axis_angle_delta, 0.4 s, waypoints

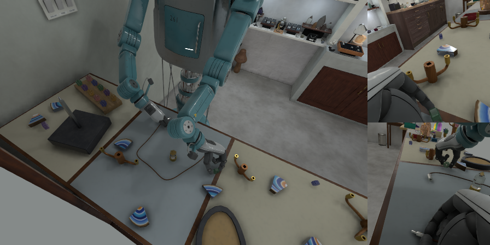R 427 107 816, -44 23 -87, 45 90 1, 0, tips 18 37 106, 19 53 108, 6 44 74. L 538 399 838, 29 37 -88, 77 -63 0, 10, tips 15 -29 125, 15 -66 125, 6 -44 74. Base. Camera 832 396 1415, -57 -28 -77, -50 86 6

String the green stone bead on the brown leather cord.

right position: -0.1 -0.1 -0.3; rotation: -0.85 0.52 0.08 0.3; thumb: 0.0 0.2 -0.2; index: 0.1 -0.3 -0.2; middle: 0.0 0.0 -0.3
left position: -0.1 -0.1 0.3; gripper: 0.0; thumb: 0.0 -0.6 -0.2; index: 0.1 0.6 -0.2; middle: 0.0 0.0 -0.4
base: 0.0 0.0 0.0
